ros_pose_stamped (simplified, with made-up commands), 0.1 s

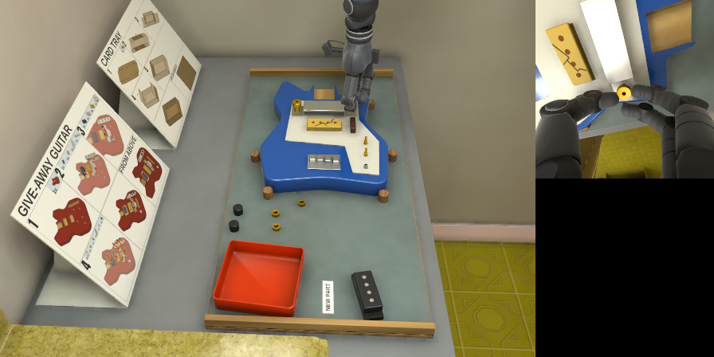R 741 -415 82, -1 1 -100, -4 -100 0, 9, tips 0 -20 159, 15 18 161, -15 5 157. Base. Camera 490 762 911, 29 -68 -67, -93 -35 -5
pose: {position: {x: 0.7413, y: -0.4153, z: 0.0825}, orientation: {x: -1.000, y: 0.021, z: 0.006, w: 0.003}}
gripper: {position: 0.0093}
thumb: {thumb_x: 0.0000, thumb_y: -0.0202, thumb_z: 0.1594}
index: {index_x: 0.0152, index_y: 0.0179, index_z: 0.1606}
middle: {middle_x: -0.0152, middle_y: 0.0052, middle_z: 0.1574}
base: {forward: 0.0000, left: 0.0000, turn_left: 0.000}

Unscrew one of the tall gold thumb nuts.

pose: {position: {x: 0.7421, y: -0.4134, z: 0.0816}, orientation: {x: -0.988, y: 0.152, z: 0.005, w: 0.000}}
gripper: {position: 0.0175}
thumb: {thumb_x: 0.0000, thumb_y: -0.0242, thumb_z: 0.1593}
index: {index_x: 0.0152, index_y: 0.0239, index_z: 0.1606}
middle: {middle_x: -0.0152, middle_y: 0.0112, middle_z: 0.1574}
